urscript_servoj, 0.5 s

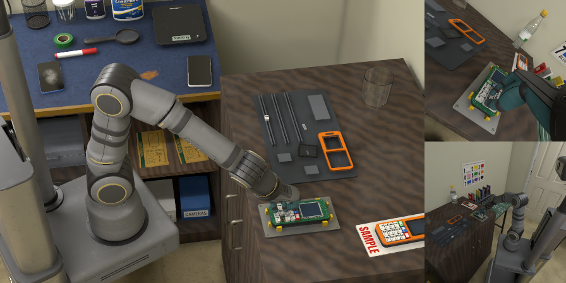R joints 22 2 -25 124 38 31 -45, 377 -225 43, -1 19 -98, 89 -44 -9, 4, tips 12 27 105, 13 50 105, 5 37 59. Torso joints 492. Base. Camera -300 -1044 1305, 37 61 -70, 85 -53 -1
servoj([0.3761, 0.0412, -0.4323, 2.1665, 0.6696, 0.5462, -0.7899])
rq_move(241)
set_thumb([0.012, 0.027, 0.105])
set_index([0.013, 0.050, 0.105])
set_middle([0.005, 0.037, 0.059])
set_torso([0.492])
set_base([0.000, 0.000, 0.0000])

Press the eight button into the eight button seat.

servoj([0.3889, 0.0243, -0.4437, 2.1661, 0.6420, 0.6151, -0.8250])
rq_move(238)
set_thumb([0.013, 0.026, 0.105])
set_index([0.013, 0.053, 0.105])
set_middle([0.005, 0.037, 0.061])
set_base([0.000, 0.000, -0.0002])
